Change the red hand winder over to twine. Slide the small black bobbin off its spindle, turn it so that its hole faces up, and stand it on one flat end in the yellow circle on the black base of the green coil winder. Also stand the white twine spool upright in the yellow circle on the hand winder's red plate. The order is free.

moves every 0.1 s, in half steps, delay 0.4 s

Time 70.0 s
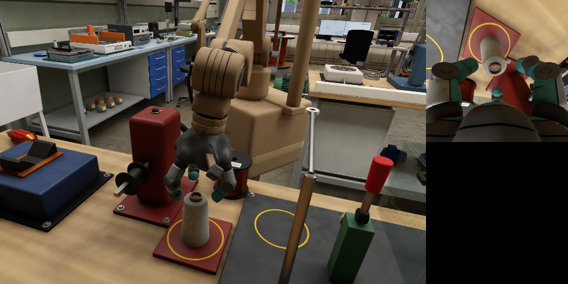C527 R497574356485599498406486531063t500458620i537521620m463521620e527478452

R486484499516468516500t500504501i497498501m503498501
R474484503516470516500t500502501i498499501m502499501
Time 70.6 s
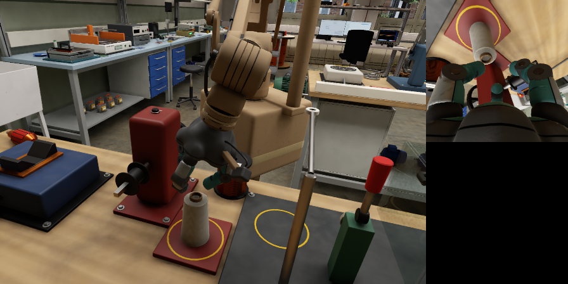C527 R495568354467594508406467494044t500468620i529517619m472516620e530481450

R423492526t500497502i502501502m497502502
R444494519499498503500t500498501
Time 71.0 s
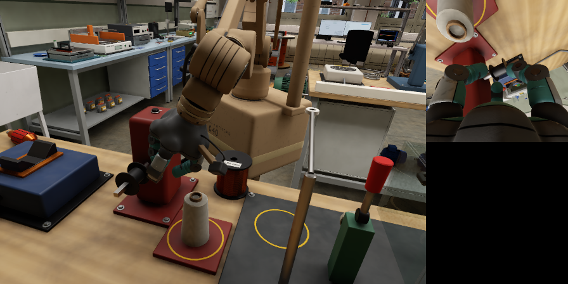C527 R479565358457590509411460476035t500472618i525514618m476514618e527480451

hold
hold
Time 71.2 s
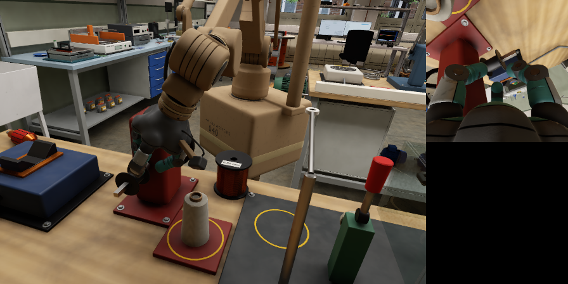C527 R472565360456589509412459475036t500471619i525514619m476514618e524480452

R495514503
R486528503
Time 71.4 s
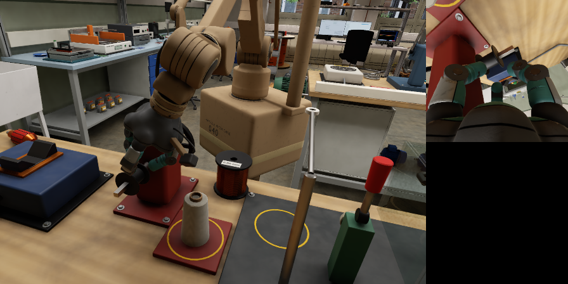C527 R469564361456589508413459475039t500470619i526515619m474515620e522479453

R481536503
R481536503
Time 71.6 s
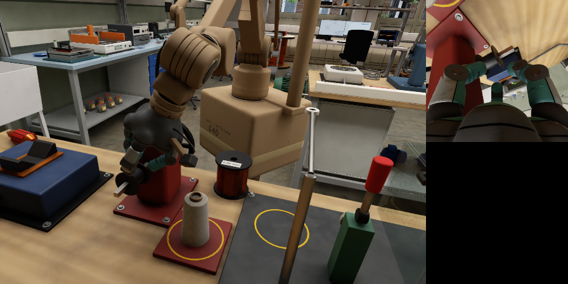C527 R469565361455589508413459475039t500470620i526515619m474515620e522479453

R483530498
R485524490
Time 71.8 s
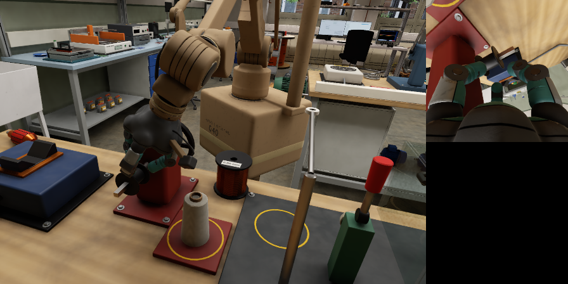C527 R468566362455589508413459475039t500470620i526515619m474515620e522479453

R489514483
R491504480
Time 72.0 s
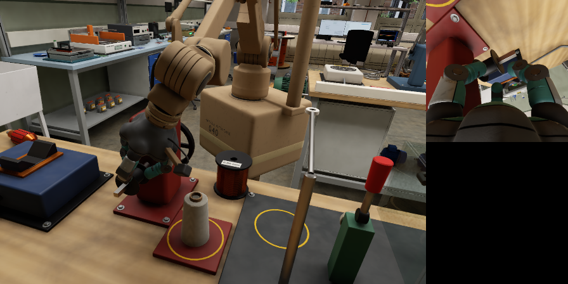C527 R466570362455589508413459475039t500470620i526515619m474515620e521481452

R492500477
R490502478
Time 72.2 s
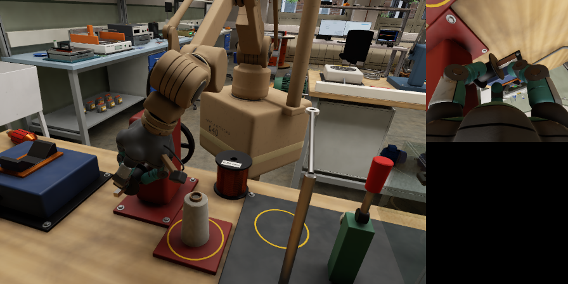C527 R464573361455589508413459475039t500470620i526515619m474515620e520483451

R489508481498500501500
R487512484496498502500
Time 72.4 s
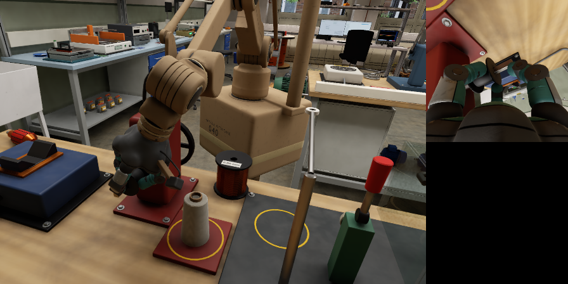C527 R463575359455589508413459475039t500470620i526515619m474515620e519486449

R487516489496498502500
R488516491496498502500t500502500i499499500m502499500
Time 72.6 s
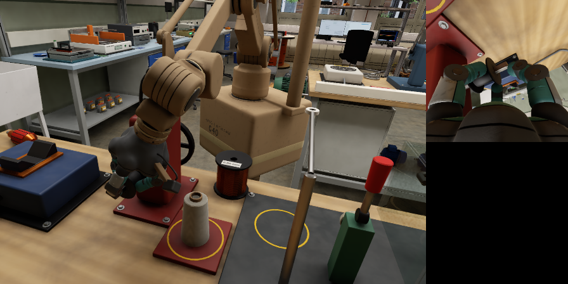C527 R462575357455589509413459475039t500470620i526515619m474515620e518488448

R490510490t500505500i496498500m505497500
R494504489t500508500i493496500m508496500
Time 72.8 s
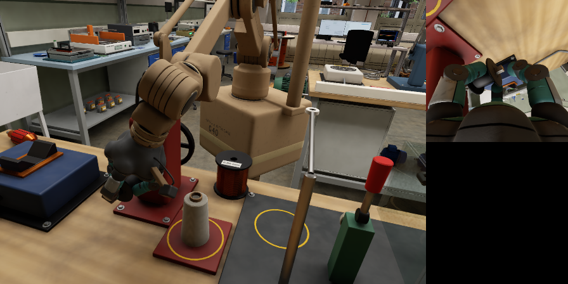C527 R461576355455589508413458475039t500470620i526515619m474515620e518491447

Rt500511500i490494503m510494503
R499500498t500499500m507496502
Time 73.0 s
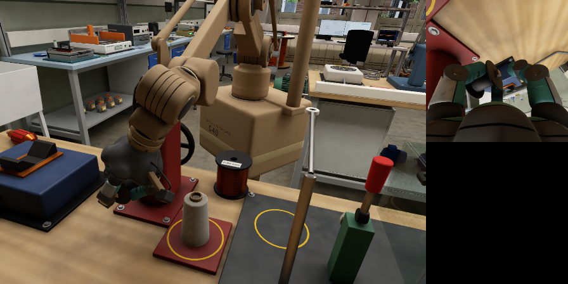C527 R460578354455589507413457475039t500470620i526515619m474515620e517493446

Rm500500498
Rt500506497i493496497m508496495
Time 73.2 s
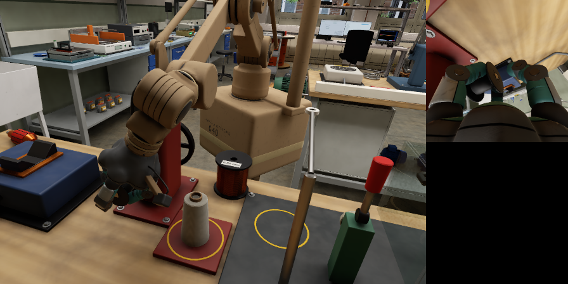C527 R459579352454589506413457475035t500472620i524514620m476514620e517494445

R498504501t500511496i492495493m512493493
Rt500514494i489493490m517490491
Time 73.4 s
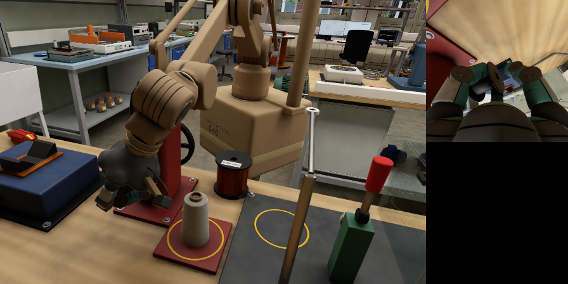C527 R459578352454589506413457475029t500475621i521512623m477513624e517495445

R497500499t500514493i491495491m518489490
R492502486i495497495
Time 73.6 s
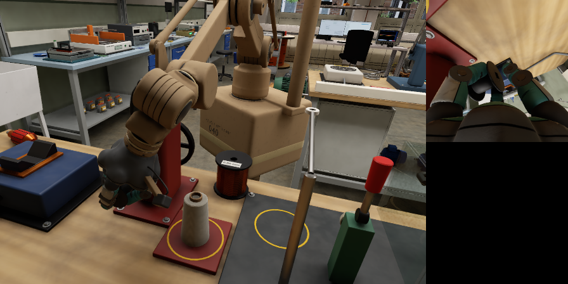C527 R459578352454589506413457475027t500473620i517510623m478513623e517495445

R488502470i497498498m518489489
R485502456
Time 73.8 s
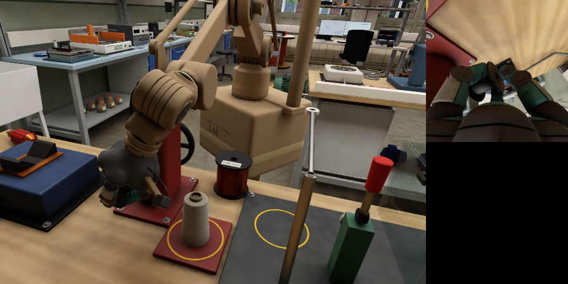C527 R459579352454589506413457475021t500475621i512507619m478513623e516495445

R483502452
R484502454
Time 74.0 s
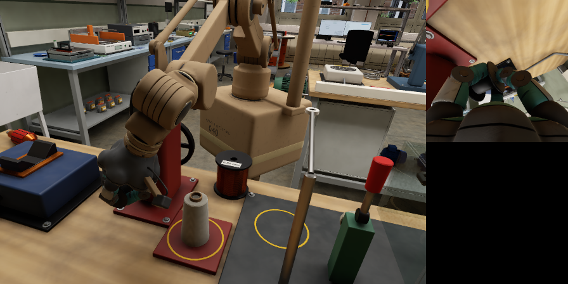C527 R459578352454589506413457475018t500476621i508505616m479512623e517495445

R487498459
R497478479496498500500
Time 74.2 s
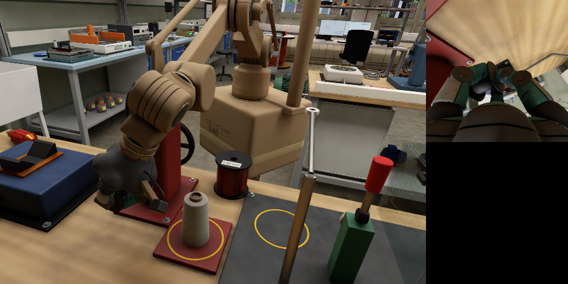C527 R458578348454589506413457475019t500476621i509505616m479512624e516499443

R512456498495498503500
R545446519488496507500
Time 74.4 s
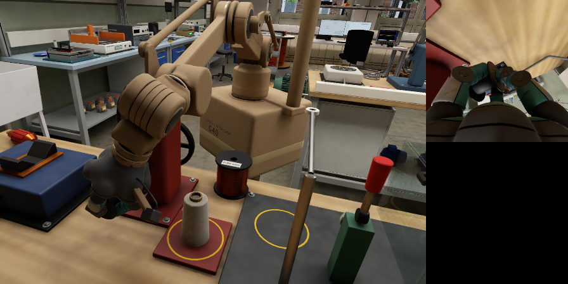C527 R456579343454589506413457475019t500476621i509505617m478512624e515506441

R575450530481492511500
R595456541474490512500m518488488
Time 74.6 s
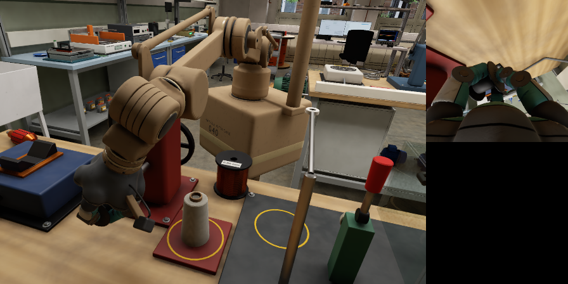C527 R455578339454589506413457475018t500476621i508505617m478512624e514515438

R598460547473492513500
R597470552470492512500
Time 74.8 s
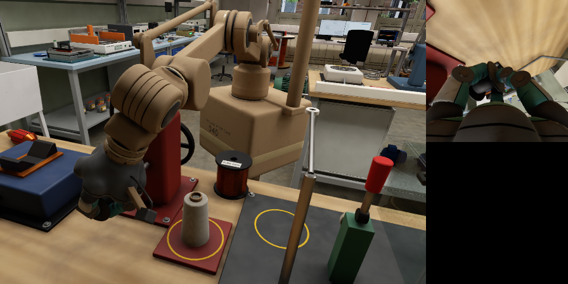C527 R457573339453588504414456475018t500476621i508505617m478512624e515511439

R597478557470490512500
R594488565468490513500i498498497m518488488
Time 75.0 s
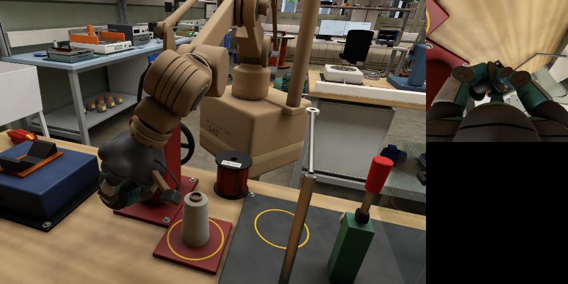C527 R466569343450586495417450476018t500476621i508505617m478512624e520495444

R589496568467490511500m518488488
R583506564465492510500i498498498m518488488
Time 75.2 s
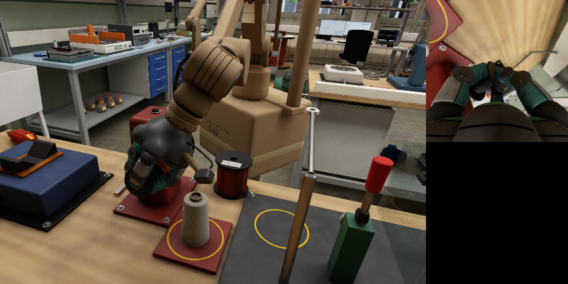C527 R476565348446583484420444479018t500476621i508505617m478512624e526481450

R578514560464496508500i498498498m518488488
R578522547464500508500m518488488
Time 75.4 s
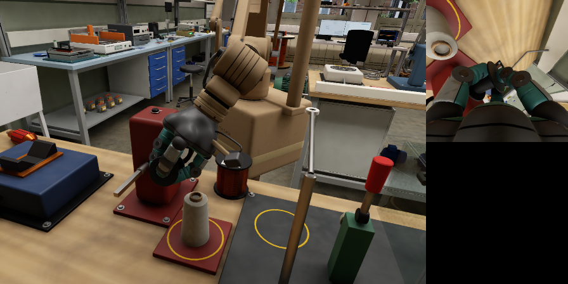C527 R486563354443578473423438483018t500476621i508505617m478512624e531472457

R576526531464506506500i498498498m518488488
R575528516463510504500i498498498m518488488
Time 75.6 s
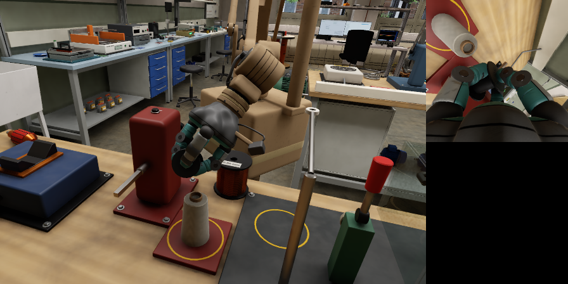C527 R495563361441571461426433488018t500476621i509505616m478512624e535465464

R572530506465514503500i498498498m518487488
R570532498465516503500i498498498m518487487
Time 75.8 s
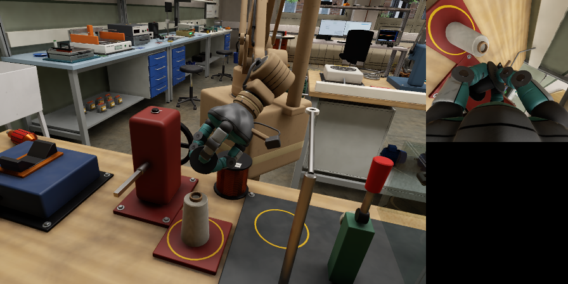C527 R503565367440563451429430497019t500476621i509505616m478512624e539462467

R566534491467518502500i498498498m518487487
R564534488466520500500i498498498m518487487
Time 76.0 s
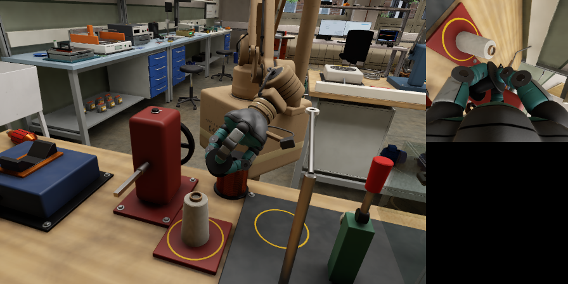C527 R511567370437555445430429508019t500476621i509505616m478512624e543463466

R563534486466520500500i498498498m518487488
R563534486466520500500i498498498m518487488
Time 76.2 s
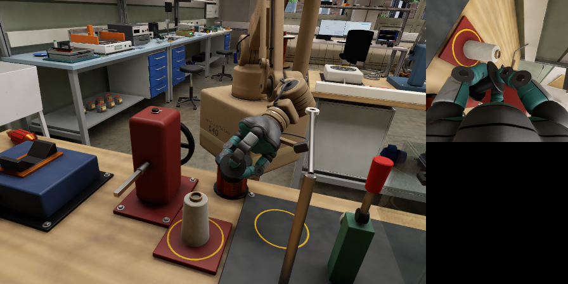C527 R518571370434547442432430521019t500476621i509505616m478512624e548467461

R562534484468520499500i498498498m518487487
R558538485470518500500i498498498m518487487
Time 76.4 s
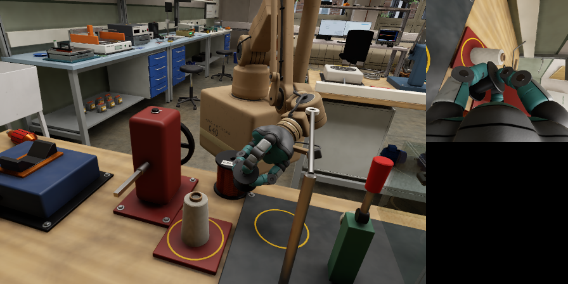C527 R525574369429539441434433534018t500476621i509505616m479512624e553472456

R550542487475516500500i498498498m518487487
R533544493484510500500i499498498m518487487
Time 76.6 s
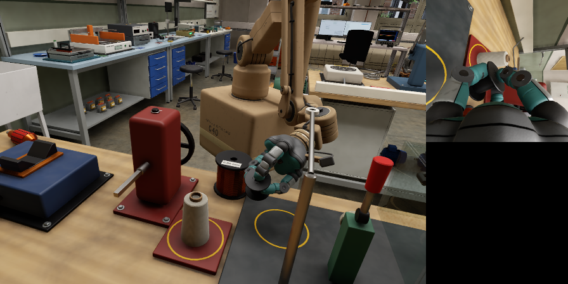C527 R532578367425532442437438546019t500476621i509505616m478512624e559479452

R517542498491506500500i499498498m518487487
R504528500i499498498m518487487
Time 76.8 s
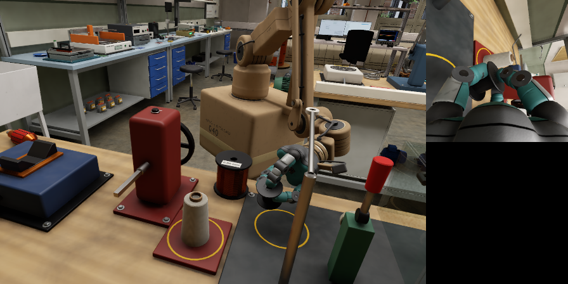C527 R538581366421525444441444558019t500476621i509505616m479512624e564486448

Ri499498499m518487488
Ri499498499m518487487
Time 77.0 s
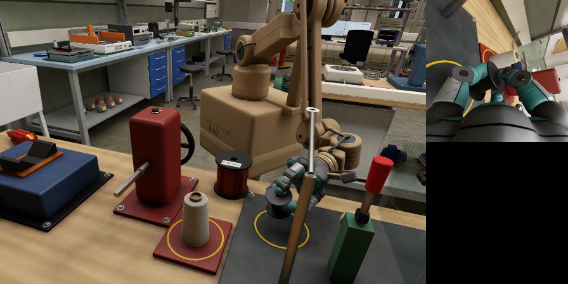C527 R543586364418520446444449565018t500476621i509505616m479512624e569494445

R500498500499500498500i499498499m518487487
Ri499498499m518487487
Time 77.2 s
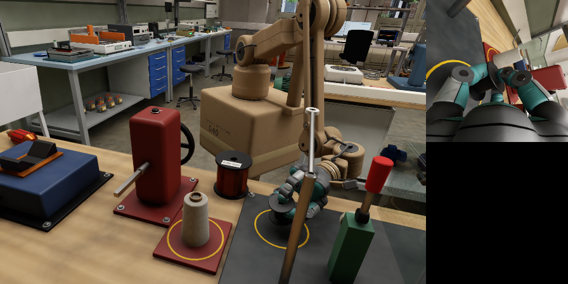C527 R544590364417519447445450567019t500476621i509505616m479512624e571499443

Ri499498499m518487487
R501500502i499498499m518487487
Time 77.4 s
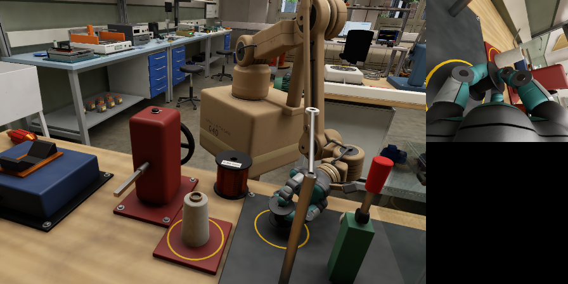C527 R544591364417519447445450567019t500476621i509505616m479512624e572501443

R501508502i499498498m518487487
R501518502i499498498m518486487
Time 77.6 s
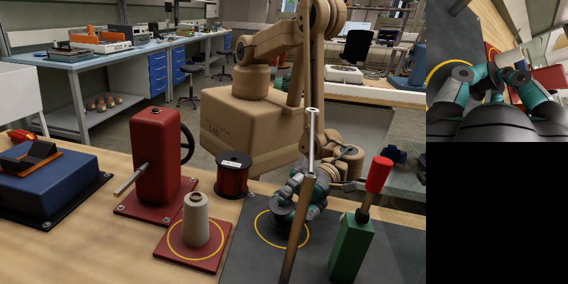C527 R544591364418519447445451568019t500476621i509505616m479512624e572501443

R504524503i499498499m518486487
R504522503i499498499m518486487
R505516504i499498499m518486487
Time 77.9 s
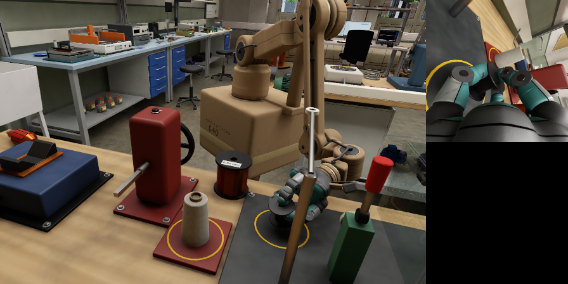C527 R544591364418519447445451568019t500476621i509505616m479512624e572501443

R505510504i499498499m518486487
R507508505i499498499m518486487
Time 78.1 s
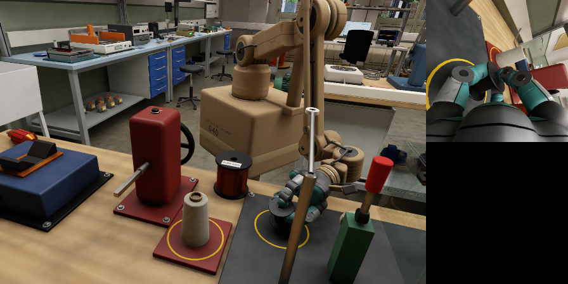C527 R545593364418519447445451568019t500476621i509505616m479512624e572503442

R507506505i499498499m518486487
Ri500498499m518486487
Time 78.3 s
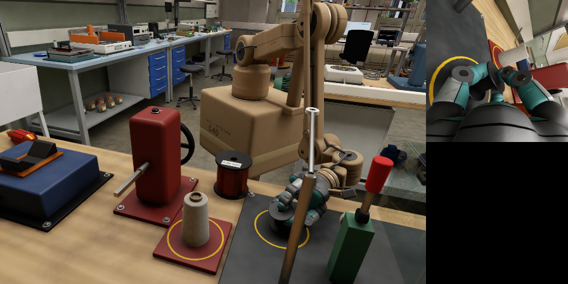C527 R545595365418519447445451568019t500476621i509505616m479512624e572505442

Ri501498500m518486487
R500502500i501498500m518486487
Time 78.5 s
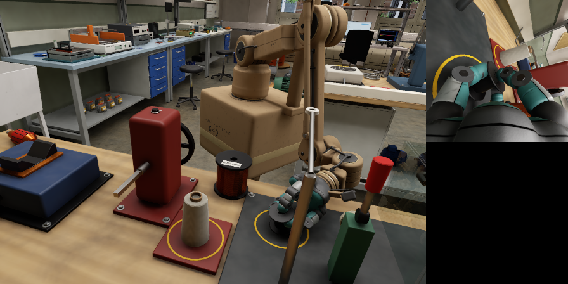C527 R546596365418519447445451568019t500476621i509505616m479512624e573506441

Ri501498500m518486487
Ri501498500m518486487
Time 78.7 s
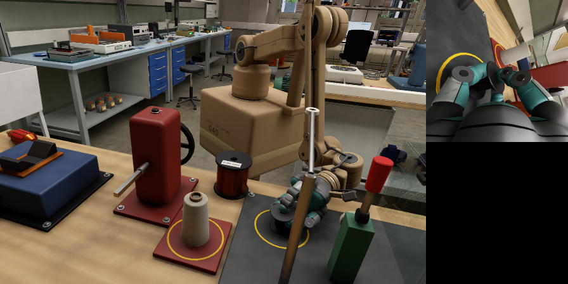C527 R546597366418519447445451568018t500476621i508505616m479512624e574506441

Ri501498500m518486487
R499500498t500510495i501499500m514489491
